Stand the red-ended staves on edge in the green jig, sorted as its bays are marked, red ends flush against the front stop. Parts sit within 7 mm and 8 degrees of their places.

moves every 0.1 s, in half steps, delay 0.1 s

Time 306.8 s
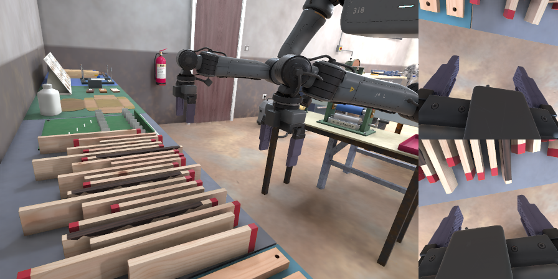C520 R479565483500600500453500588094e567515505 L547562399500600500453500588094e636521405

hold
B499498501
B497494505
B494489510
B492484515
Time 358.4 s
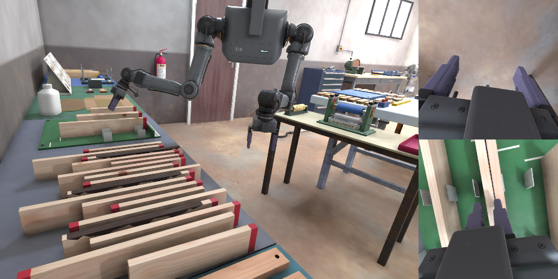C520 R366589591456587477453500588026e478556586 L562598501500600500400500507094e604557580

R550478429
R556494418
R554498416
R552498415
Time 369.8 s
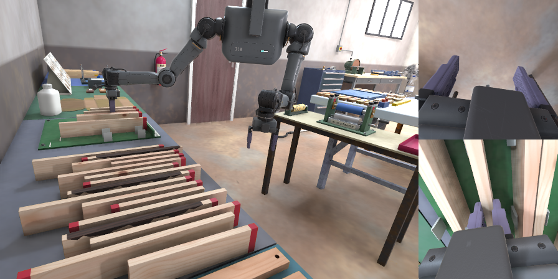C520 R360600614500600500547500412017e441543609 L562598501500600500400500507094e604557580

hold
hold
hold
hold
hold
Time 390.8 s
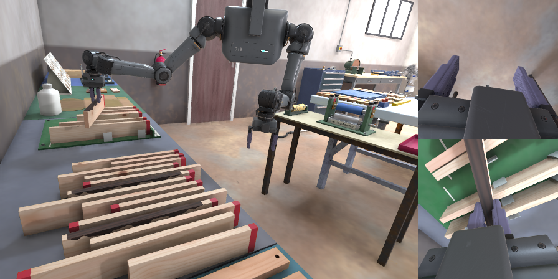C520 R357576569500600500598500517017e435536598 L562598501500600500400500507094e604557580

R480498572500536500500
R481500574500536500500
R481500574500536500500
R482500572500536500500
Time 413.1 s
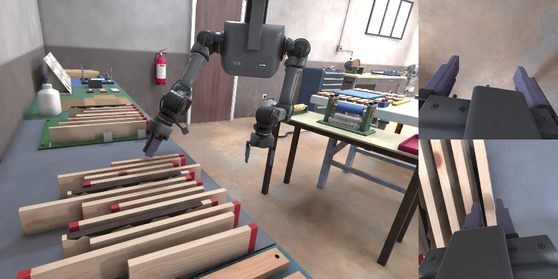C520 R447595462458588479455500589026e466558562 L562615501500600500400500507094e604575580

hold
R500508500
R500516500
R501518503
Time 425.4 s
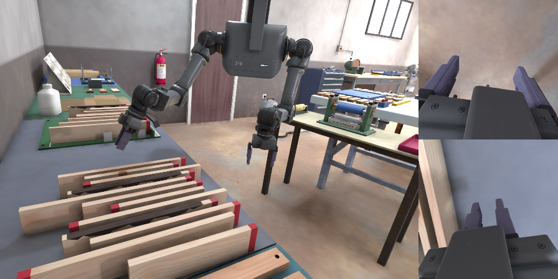C520 R420593466458588478453499588026e462560565 L564616496500600500400500507094e606575576

B543529500
B540526500
B531520500
B517512500
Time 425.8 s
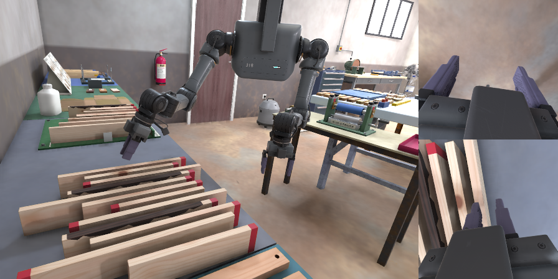C520 R432593446459588478453500588026e473560547 L576615476500600500400500507094e617575557

R497502508500500500500
R497504509
hold
hold
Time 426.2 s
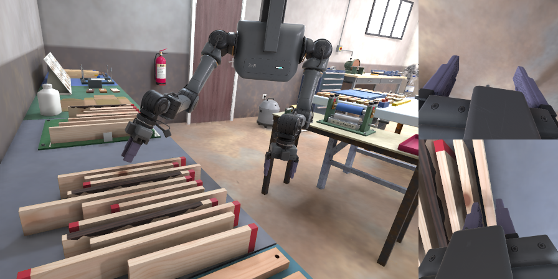C520 R433593445458588478453500588026e476560542 L577616475500600500400500507094e620575553

hold
hold
hold
hold
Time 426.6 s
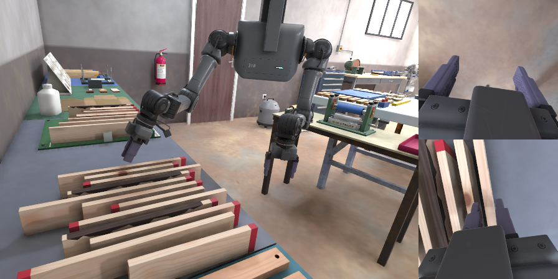C520 R433593444459588478453500588026e476560542 L578615474500600500400500507094e620575553

hold
R500510500
R499518497
R499518497
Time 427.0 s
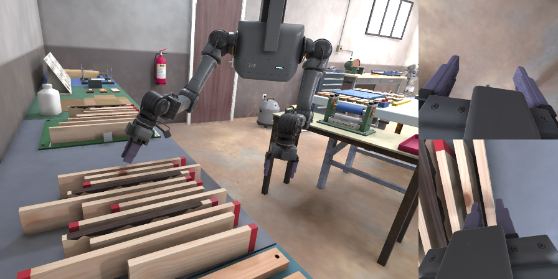C520 R433595444459588478453500588026e476560542 L578615474500600500400500507094e620575553

R499512497
hold
hold
hold
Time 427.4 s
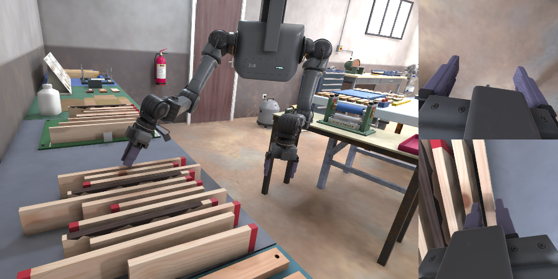C520 R433597444459588478453500588026e477560542 L578615474500600500400500507094e620575553

R500502500
R499506502
R499510502
R500512500
R500510500
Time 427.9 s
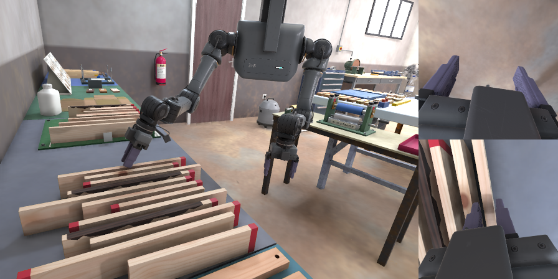C520 R433598444459588478453500588026e477560542 L578615474500600500400500507094e620575553

R500504500
hold
hold
R500500500500500500474
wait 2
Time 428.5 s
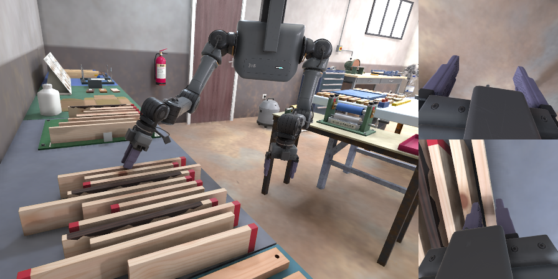C520 R433599444459588478453500588026e478561542 L578615474500600500400500507094e620575553

hold
hold
hold
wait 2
R500486500
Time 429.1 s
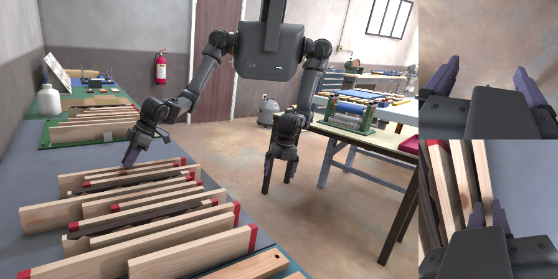C520 R433599444459588478453500588017e478560542 L578615474500600500400500507094e620575553

R497470503
R487444512
R480426527
R472420543
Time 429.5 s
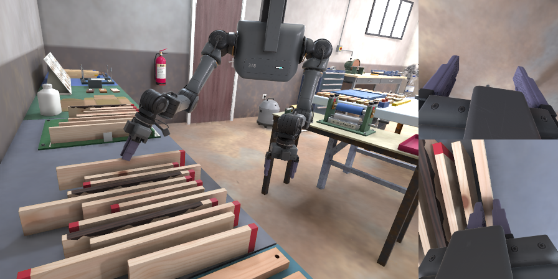C520 R431590446459588478453500588017e476560543 L578615474500600500400500507094e620575553

R465426555
R458438568
R453454576
R449472581
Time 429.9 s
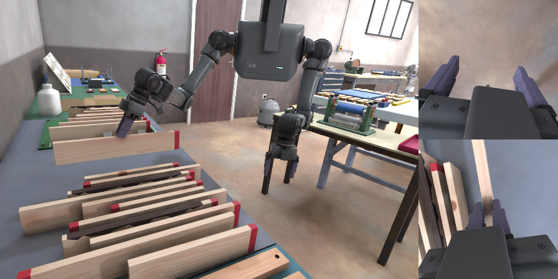C520 R423576459459588478453500588017e469560550 L578615474500600500400500507094e620575553

R448488583
R448498583
R448500583
R448500583
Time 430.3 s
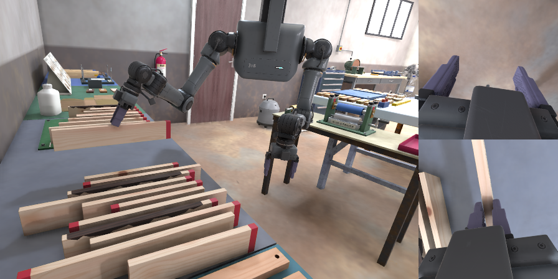C520 R412573478459588478453500588017e469564561 L578615474500600500400500507094e620575553

R447498581
R447498581
R447498581
R448500583
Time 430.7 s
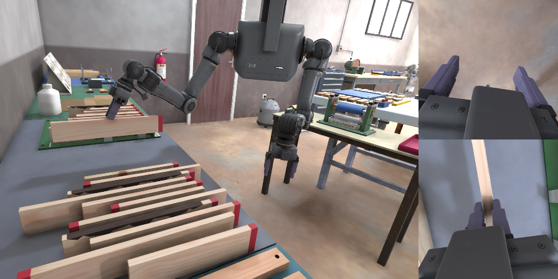C520 R400573496459588478453500588017e472568568 L578615474500600500400500507094e620575553

R450500584
R453500583
R454500585
R456498586
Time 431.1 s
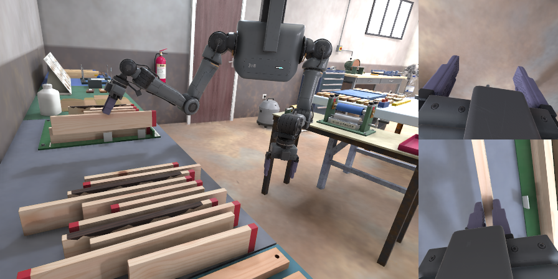C520 R389573514459588478453500588017e476570570 L578615474500600500400500507094e620575553

R456498586
R456498586
R456500586
R456502586
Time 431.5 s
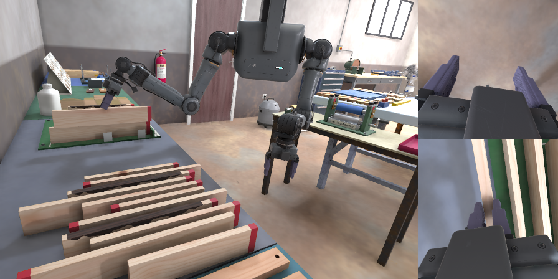C520 R380573534459588478453500588017e477571569 L578615474500600500400500507094e620575553

R456502584
R461504577
R464508568
R476508549
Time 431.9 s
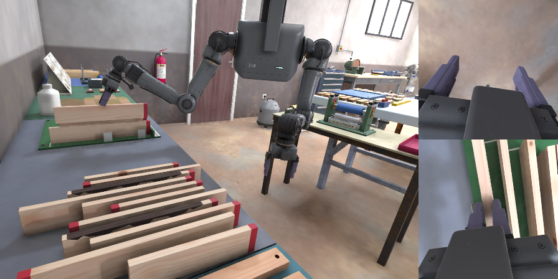C520 R370574552459588478453500588017e473569567 L578615474500600500400500507094e620575553

R487504529
R494500515
hold
hold
